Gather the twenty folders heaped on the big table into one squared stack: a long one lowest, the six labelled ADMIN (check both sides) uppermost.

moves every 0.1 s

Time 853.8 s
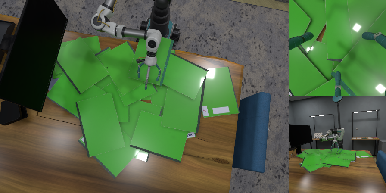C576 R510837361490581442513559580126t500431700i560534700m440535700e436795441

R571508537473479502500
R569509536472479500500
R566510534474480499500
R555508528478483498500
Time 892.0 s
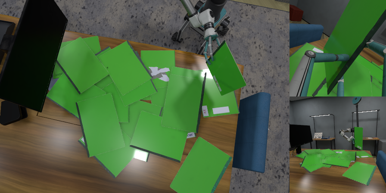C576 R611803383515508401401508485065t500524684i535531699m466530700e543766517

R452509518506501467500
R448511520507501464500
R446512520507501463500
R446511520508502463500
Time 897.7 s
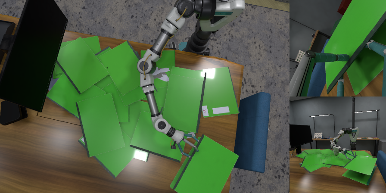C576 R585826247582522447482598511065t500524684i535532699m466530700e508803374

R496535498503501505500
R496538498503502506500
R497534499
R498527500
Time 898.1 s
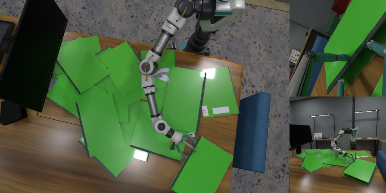C576 R584839246580528447476596515065t500524684i535532699m466530700e510805373

R500517501
R501508501500500501500
hold
hold
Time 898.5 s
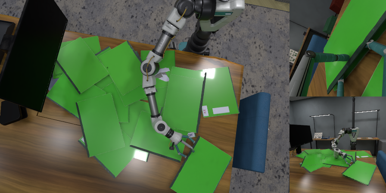C576 R583843246579529447475596515065t500524683i535532699m466530700e512807373

hold
Rt500481510i504502500m496502500
Rt500481511i505503500m495503500
Rt500481510i507504500m493504500
Rt500491505i502502500m495504500
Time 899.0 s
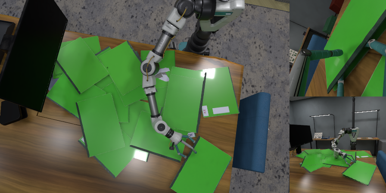C576 R583843246579529447475596515060t500506694i539534699m461533700e512807373

Rt500502499i498499500m499500500
Rt500506497i494496500m503498500
Rt500507497i492495500m504497500
Ri491494500m504498500
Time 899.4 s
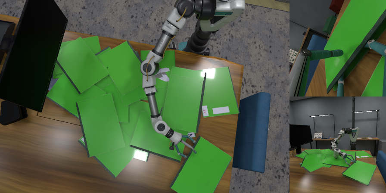C576 R583843246579529447475596515059t500509692i535533699m462533700e512807373

Ri494495500
Ri499497500
Ri506501500
Ri511504499
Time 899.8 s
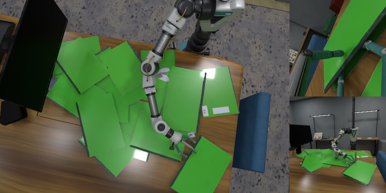C576 R583843246579529447475596515055t500510692i532530700m464532700e512807373

Ri515507499
Ri513507498
Ri505504500m500499500
R501499501501500501500t500479505i481479501m511482500
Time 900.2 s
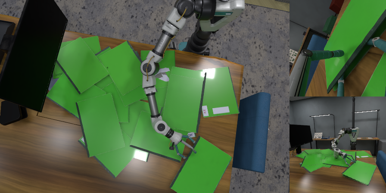C576 R583843246579529447475596515067t500510692i547538698m464532700e512807373

R500498502505500506500t500457507i484480501m508482499
R499496502510500513500t500461506i493487500m504488499
R493495505512500515500t500464503i508503500m491498500
R488494510510500514500t500475500i514508500m482505500
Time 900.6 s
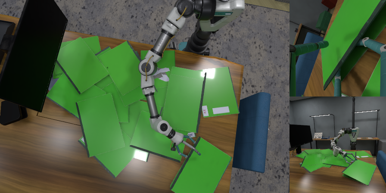C576 R583843247576542450465591523062t500465700i535520699m469518699e509799371

R481494514508500512500t500482500m481506500
R479490516507500510500m485507500
R479474516507500510500m491505499
R480456516507500510500t500499500m496504499
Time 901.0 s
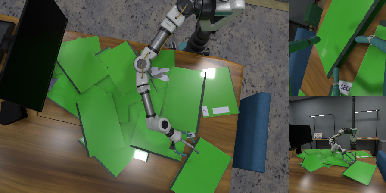C576 R575840252569555454454583531096t500448700i546526699m448525699e501788371

R476443517506500509500m503502500
R473442521505500507500m506500501e474451510
R473451520m506499501
R477463517
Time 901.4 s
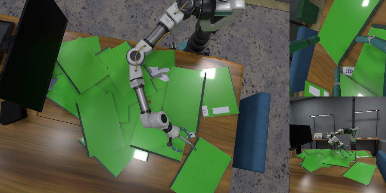C576 R566822258564564456447577536094t500447700i546526699m452527700e491772375

R486478512
hold
hold
hold
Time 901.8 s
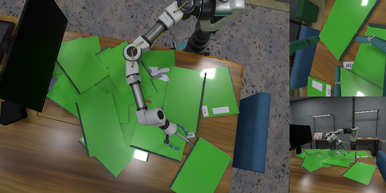C576 R562817260564564457447577536093t500447700i546526699m453527700e488769377

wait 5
R502500501
R504498500500500499500
R508496499500500498500
R513492498499500495500
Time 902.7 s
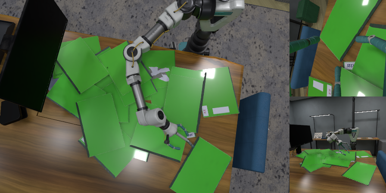C576 R563816260564563457448577536093t500447700i546526699m453527700e489769377

R519488496498500492500e505502494
R524484495498500490500e506502494
R528480493498500487500e507502493
R531476491498501485500e509505492
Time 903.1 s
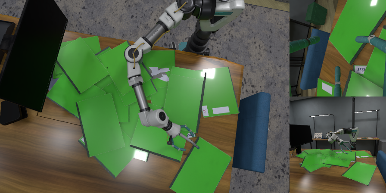C576 R571811258571555456456583535093t500447700i546526699m453527700e490769375

R533474489498502482500e510507491
R534472486499504480500e511508491
R533471484500505479500e512509490
R532471481501507478500e513509490
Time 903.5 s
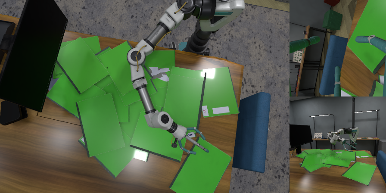C576 R582800253580538453477591535093t500447700i546526699m453527700e494771372

R528473479502508477500e514510490
R525477477504510476500e515511489
R521483474506512476500e516512489
R517486470508514477500e517511489
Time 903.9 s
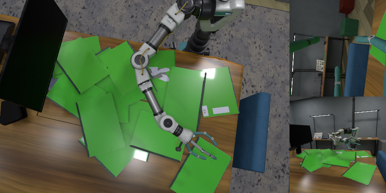C576 R591790245582519446506591540093t500447700i546526699m453527700e498774368

R510481465507517478500e516510490
R502471461506522481500e514507491
R495468461507524484500e512505493
R494475468511524489500
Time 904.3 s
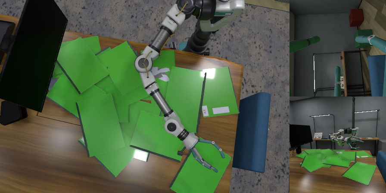C576 R592781231571505430536583542093t500447700i546526699m454527700e503777365

R500490478515520495500e512503493
R510505490517515501500e513504492
R521518504519508507500e515505491
R527528514521503512500e516504490
